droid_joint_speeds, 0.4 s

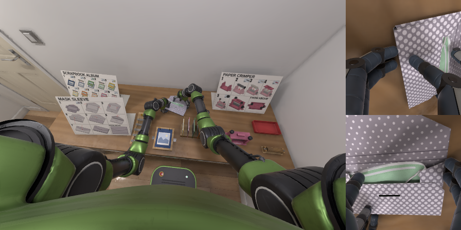R joints -14 32 58 39 -65 114, 676 -2 24, 6 7 -100, -34 -94 -9, 117, tips 0 -68 145, 12 67 147, -12 67 147. L joints -5 6 91 34 -46 139, 616 108 22, 27 -17 -95, 79 -52 32, 16, tips 0 17 145, 12 -16 147, -12 -16 147. Torso joints 637. Base. Head 6 60. Camera 99 7 826, 50 5 -87, 10 -99 0

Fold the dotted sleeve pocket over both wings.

[-0.07, 0.06, -0.01, -0.24, -0.07, 0.16, 0.08, 0.000, 0.000, 0.000, 0.000, 0.002, -0.001, 0.000, 0.000, 0.000, 0.00, 0.00, 0.00, 0.00, 0.00, 0.00, 0.88, 0.000, 0.000, 0.000, 0.000, 0.000, 0.000, 0.000, 0.000, 0.000, 0.000, 0.000, 0.000, 0.000, 0.00, 0.00]
